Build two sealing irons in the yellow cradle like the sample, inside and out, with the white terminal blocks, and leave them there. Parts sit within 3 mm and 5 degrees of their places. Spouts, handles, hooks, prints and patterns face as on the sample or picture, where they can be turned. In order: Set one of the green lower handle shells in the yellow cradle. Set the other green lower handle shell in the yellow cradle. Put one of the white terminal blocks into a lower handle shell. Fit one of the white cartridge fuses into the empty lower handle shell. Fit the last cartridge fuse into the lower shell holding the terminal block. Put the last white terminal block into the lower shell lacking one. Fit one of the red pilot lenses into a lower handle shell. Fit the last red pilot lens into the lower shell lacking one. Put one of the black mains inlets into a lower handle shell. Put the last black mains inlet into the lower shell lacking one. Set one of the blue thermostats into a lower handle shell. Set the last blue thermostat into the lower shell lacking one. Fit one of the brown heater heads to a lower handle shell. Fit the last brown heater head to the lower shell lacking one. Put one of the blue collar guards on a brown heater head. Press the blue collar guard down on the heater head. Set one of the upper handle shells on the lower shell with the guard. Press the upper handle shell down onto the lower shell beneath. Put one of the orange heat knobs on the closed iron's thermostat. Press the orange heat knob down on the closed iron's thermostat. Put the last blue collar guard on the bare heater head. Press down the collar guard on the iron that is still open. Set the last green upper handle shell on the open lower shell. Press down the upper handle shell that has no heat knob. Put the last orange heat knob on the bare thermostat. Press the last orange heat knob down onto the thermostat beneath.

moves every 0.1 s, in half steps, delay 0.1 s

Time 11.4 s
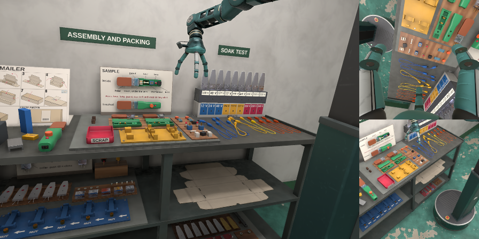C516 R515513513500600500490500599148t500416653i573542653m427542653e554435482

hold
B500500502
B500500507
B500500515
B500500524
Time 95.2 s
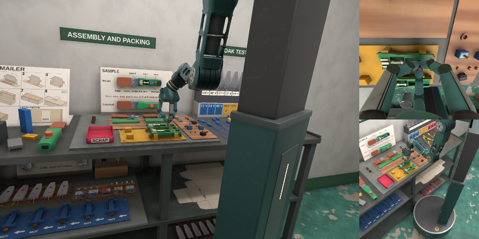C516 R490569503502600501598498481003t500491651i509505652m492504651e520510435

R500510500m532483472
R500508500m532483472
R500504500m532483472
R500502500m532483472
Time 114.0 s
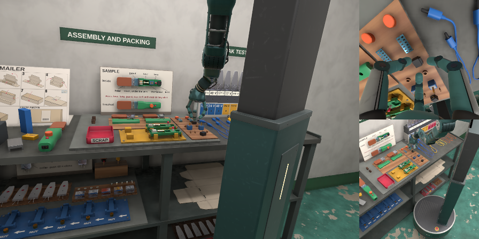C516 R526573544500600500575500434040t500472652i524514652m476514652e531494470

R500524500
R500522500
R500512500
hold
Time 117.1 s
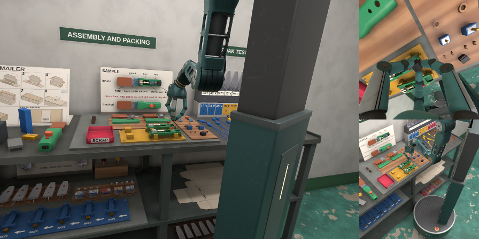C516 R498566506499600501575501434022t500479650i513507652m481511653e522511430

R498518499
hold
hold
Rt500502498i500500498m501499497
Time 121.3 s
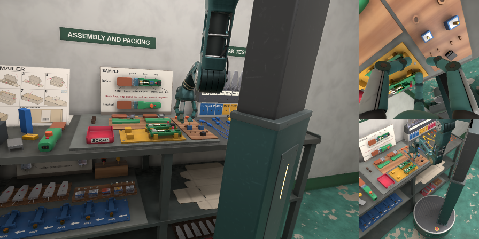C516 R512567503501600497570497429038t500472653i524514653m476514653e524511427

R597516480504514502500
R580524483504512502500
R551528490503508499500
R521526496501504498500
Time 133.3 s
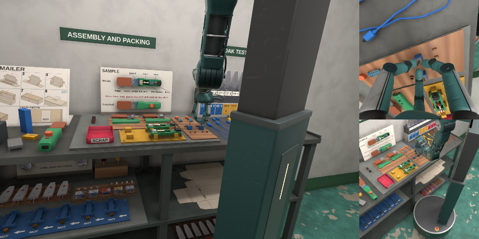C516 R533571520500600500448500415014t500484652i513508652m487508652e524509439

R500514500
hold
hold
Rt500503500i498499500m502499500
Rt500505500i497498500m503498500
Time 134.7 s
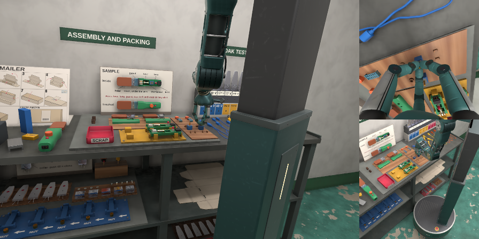C516 R533574520500600500448500415000t500493652i508505652m492504652e524509439

hold
R500498500t500511494
R498486499
R494472495
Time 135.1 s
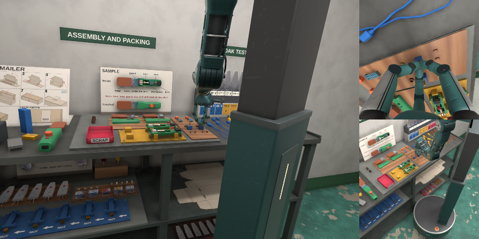C516 R533574520500600500448500415000t500493652i508505652m492504652e524509439

R477460479500502500500
R455454458500504500500
R437456441500506500500
R426462431500506500500
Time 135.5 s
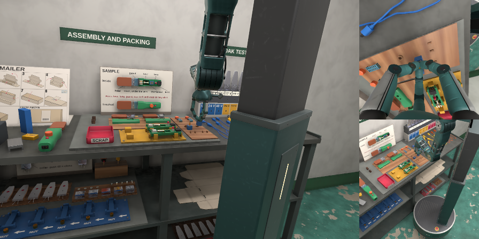C516 R526565514500600501446501416000t500493652i508505652m492504652e523510431

R422470430
R422476430497502501500
R420482429497500501500
R420488429497498501500
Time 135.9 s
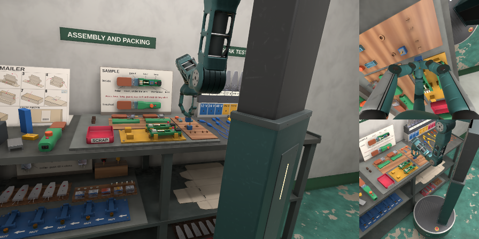C516 R510559499500600501444501417000t500493652i508505652m492504652e523511422

R421494431497496501500
R426504436499494502500
R445520451500494500500
R466532469
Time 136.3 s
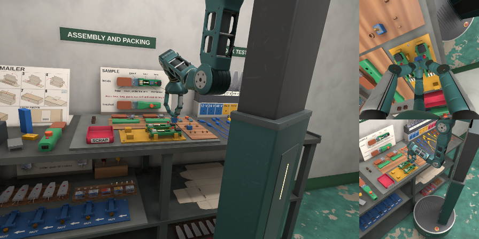C516 R496558486500600501446501416000t500493652i508505652m492504652e524511418

R484536486497498501500
R495530496
R500516500
R500506500
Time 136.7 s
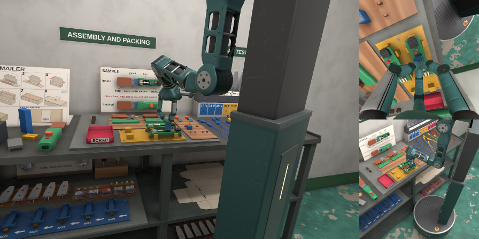C516 R491564482500600500448500415000t500493652i508505652m492504652e525511417

hold
hold
R499502502498498499500
R501504503499496497500
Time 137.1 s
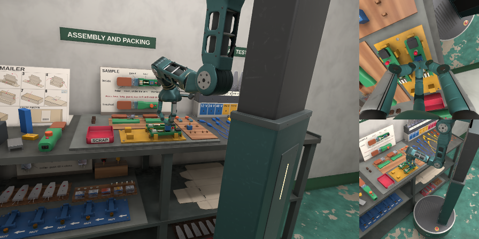C516 R491565482500600499448500414000t500493652i508505652m492504652e525511417

R501504503
R500506500
R498508499
R500510500
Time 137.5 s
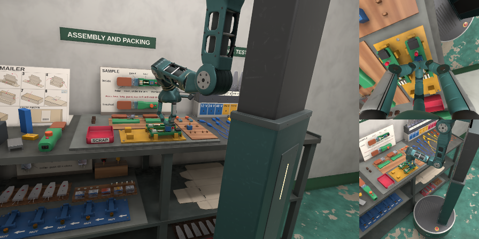C516 R491566482501600499449500414000t500493652i508505652m492504652e525511418

R500510500
R500512500
R500512500i484491489m515492490
R500512500
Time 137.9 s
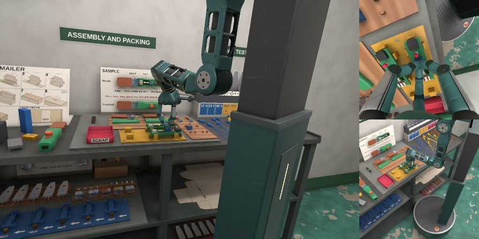C516 R491569482501600499449500414000t500493652i508504652m492504652e525511418

hold
hold
hold
Rt500505497i492495495m508496496
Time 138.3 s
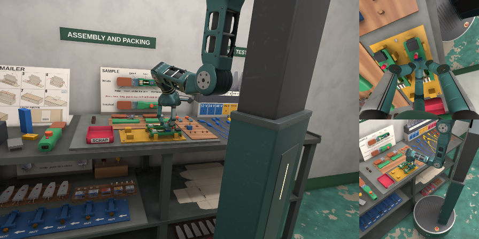C516 R491570482501600500449500414000t500493652i508504652m492504652e525511418

Rt500501500i499500500m501500500
Rt500499500i501500500m499500500
Rt500499500i501501500m499501500
Rt500498499i501501499m498501499
Rt500497499i502501499m498501499
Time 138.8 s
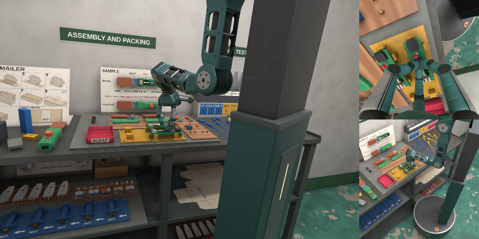C516 R491570482501600500449500414005t500491652i510506652m491505652e525511418

Rt500495500i504502500m496502500
Rt500495501
hold
hold
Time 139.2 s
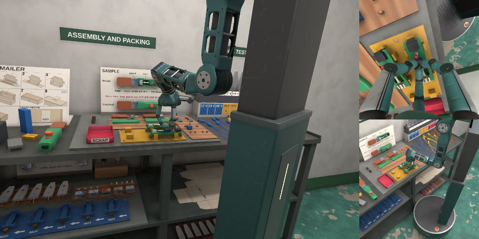C516 R491570482501600500449500414014t500485652i513508652m487508652e525511418

R500492500
R500480500
R503464503
R508452510
R522452530500502500500
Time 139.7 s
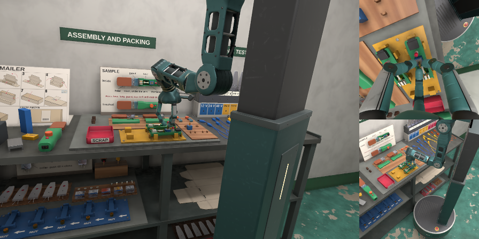C516 R492564483501600500449500414015t500485652i514508652m487508652e525511418

R542466557500506500500
R558484577500506500500
R565498584500504500500
R567508585
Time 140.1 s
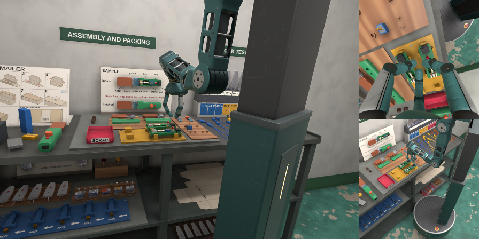C516 R499558493501600499447500415015t500485652i514508652m487508652e522511422

R567516585502500501500
R559526577
R548534563502498501500
R533536543503496499500
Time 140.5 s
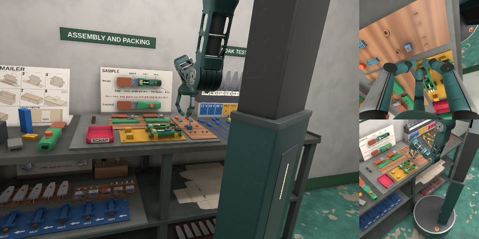C516 R513562510500600499446499416015t500485652i514508652m487508652e520510432

R516532523
R504522506
R500510500
hold
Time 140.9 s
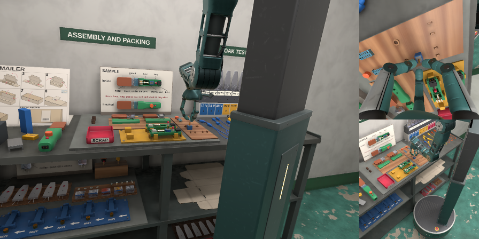C516 R518568516500600500448500415015t500485652i514508652m487508652e521510436

hold
hold
R498510499
R498522499
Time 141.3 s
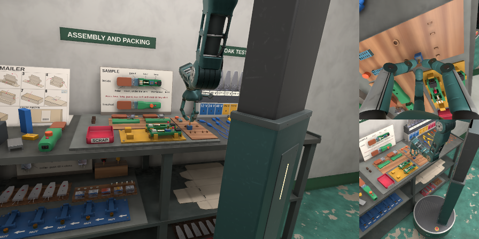C516 R518568516500600500448500415015t500485652i514508652m487508652e521510436

R500526500
R500522500
R500514500
hold
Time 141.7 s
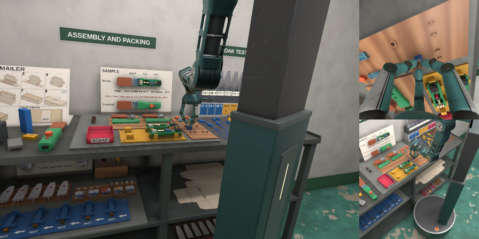C516 R517573516500600500448500415015t500485652i514508652m487508652e521510436

hold
hold
Rt500505500i496498500m503498500
hold
Rt500505500i496498500m503498500
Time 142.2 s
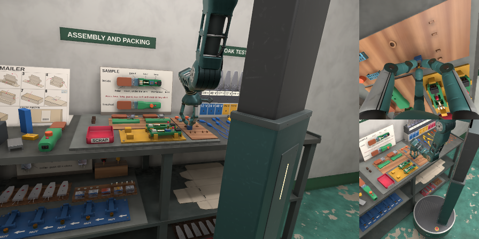C516 R517574516500600500448500415011t500487653i512507652m488507652e521510436

Rt500505500i496498500m504498500
Rt500505500i496498500
Rt500503500i496497500m504498500
Rt500503498i496498497m504498498
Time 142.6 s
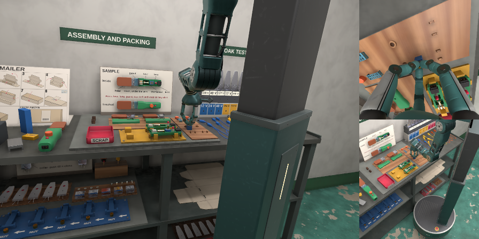C516 R517574516500600500448500415003t500492653i509505653m491505653e521510436

Rt500508495i490494493m510494494
Rt500513492i484491489m515491489
Ri484491489m515491489
hold
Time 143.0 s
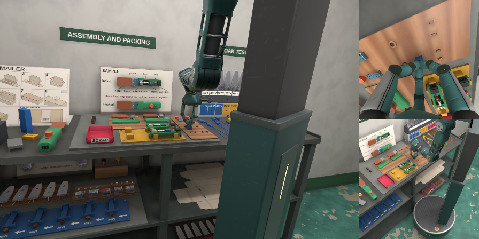C516 R517574516500600500448500415000t500494652i508505652m492505652e521510436

hold
R500492500
R498478499
R482464492
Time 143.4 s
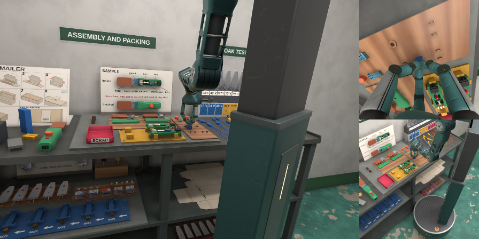C516 R517572516500600500448500415000t500494652i508504652m492505651e521510436

R456452480
R431450469
R413456460
R405466457
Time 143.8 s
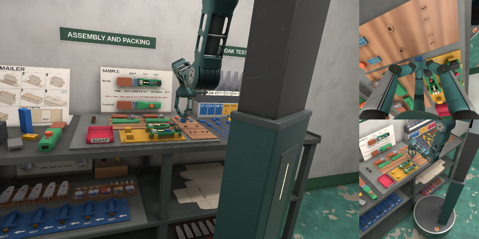C516 R507563511500600501448501415000t500494652i508504652m492505651e519510434

R404478459
R415494464
R434512472
R460526482
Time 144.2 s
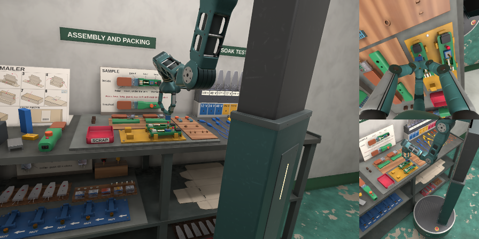C516 R487560503501600501448501415000t500494652i508504652m492505651e514510433

R484528493
R498522499499498502500
R502510501
hold
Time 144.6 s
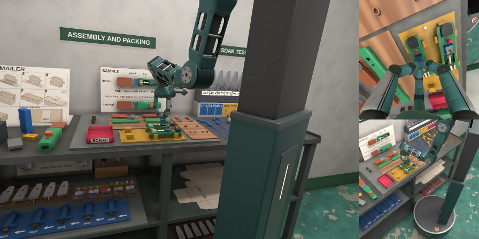C516 R485565502500600500448500414000t500494652i508504652m492505651e514510433

hold
R499502502501494498500
R501506503501488498500
R502508501501490498500
R500508500
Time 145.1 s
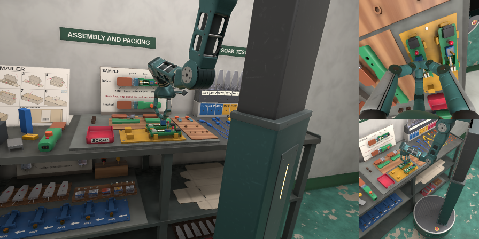C516 R485565502501600500452501412000t500494652i508504652m492505651e514510432

R500508500
R500510500
R500512500
R500512500
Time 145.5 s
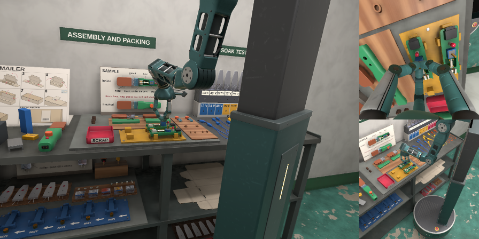C516 R485567502501600501454501411000t500494652i508504652m492505651e514510432

R500510500
R500510500
hold
R500502500
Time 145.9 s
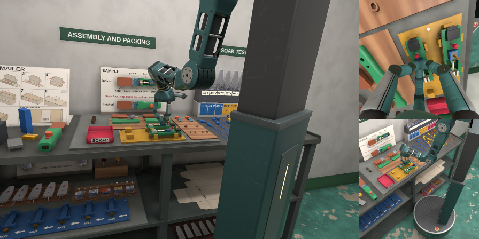C516 R485570502501600501453501411000t500494652i508504652m492505651e514510432

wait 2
Rt500506497i492496495m508496495
Rt500500501i499500500m501500500
Rt500499500i501500500m499500500
Rt500499500i501501500m499501500
Rt500498499i502501499m499501499
Rt500497499m498501499
Rt500492500i505503500m494503500
